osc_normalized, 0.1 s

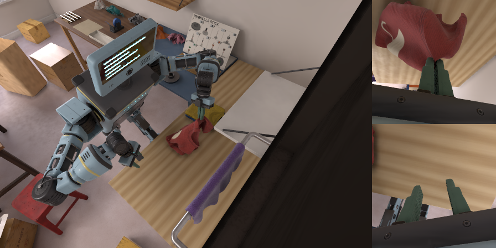R 377 -202 923, 14 17 -98, 35 -93 -11, 40. L 494 158 998, 16 -37 -91, 99 3 16, 3. Base. Camera 862 -385 1854, -38 44 -81, 79 61 -4

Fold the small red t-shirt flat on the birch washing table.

[0.000, 0.000, 0.000, 0.000, 0.000, 0.000, 0.28, -0.022, 0.027, 0.092, -0.022, 0.004, 0.020, 0.98, 0.000, 0.000, 0.000]
